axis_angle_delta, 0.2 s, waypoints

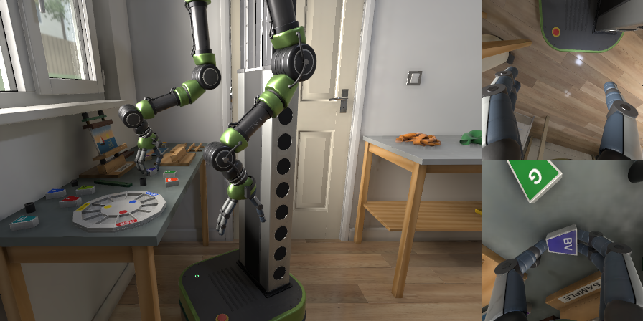R 288 -247 765, 2 1 -100, 89 46 2, 43, tips 0 -32 146, 12 29 147, -12 29 147. L 111 219 684, 0 0 -100, -100 5 0, 126, tips 0 75 145, 12 -74 147, -12 -74 147. Base. Camera 477 864 1089, -47 -84 -26, -87 49 -1

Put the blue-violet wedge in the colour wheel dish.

right position: -0.1 0.0 0.2; gripper: 2.7; thumb: 0.0 1.1 -0.3; index: 0.0 -0.6 -0.2; middle: 0.0 -0.6 -0.2
left position: 0.0 0.0 0.0
base: 0.0 0.0 0.0
